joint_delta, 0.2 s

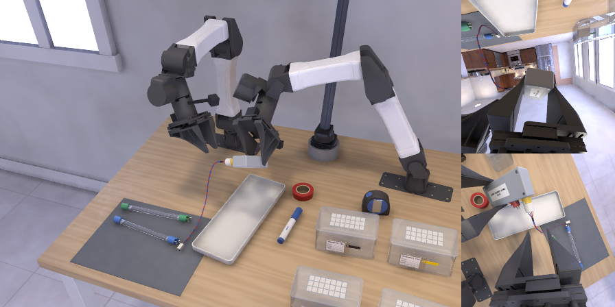R joints 0 -5 95 72 64 102, 373 -188 229, 27 43 -86, 96 -19 21, 32. L joints 73 27 75 51 155 40, 326 -77 177, 92 9 -38, 5 94 33, 44. Camera 1206 380 947, -69 -42 -60, -46 88 -8

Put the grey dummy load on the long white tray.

R423486495517498486513 L492513471535472527490
